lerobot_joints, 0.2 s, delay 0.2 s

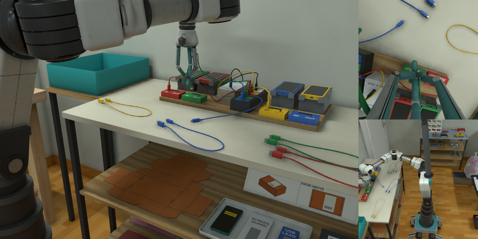R joints 103 25 -96 84 97 -87 -20, 685 -87 93, 0 0 -100, 19 98 0, 41, tips 0 19 190, -33 -5 184, 18 -21 187. Torso joints 272. Base. Camera -305 -700 403, 78 51 -36, 55 -84 0
{"j1.pos": 103.1, "j2.pos": 25.1, "j3.pos": -96.5, "j4.pos": 84.2, "j5.pos": 96.5, "j6.pos": -87.2, "j7.pos": -20.2, "grip.pos": 23, "thumb_x.pos": 0.0, "thumb_y.pos": 19.0, "thumb_z.pos": 190.5, "index_x.pos": -32.9, "index_y.pos": -4.8, "index_z.pos": 183.8, "middle_x.pos": 18.1, "middle_y.pos": -21.5, "middle_z.pos": 187.1, "t1.pos": 271.8, "forward.pos": 0.0, "left.pos": 0.0, "turn_left.pos": 0.0}

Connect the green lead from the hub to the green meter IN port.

{"j1.pos": 103.5, "j2.pos": 26.3, "j3.pos": -97.2, "j4.pos": 86.4, "j5.pos": 96.9, "j6.pos": -86.5, "j7.pos": -4.5, "grip.pos": 30, "thumb_x.pos": 0.0, "thumb_y.pos": 25.7, "thumb_z.pos": 186.6, "index_x.pos": -30.9, "index_y.pos": -17.8, "index_z.pos": 181.8, "middle_x.pos": 32.2, "middle_y.pos": -18.5, "middle_z.pos": 181.1, "t1.pos": 272.8, "forward.pos": 0.0, "left.pos": 0.0, "turn_left.pos": 0.0}
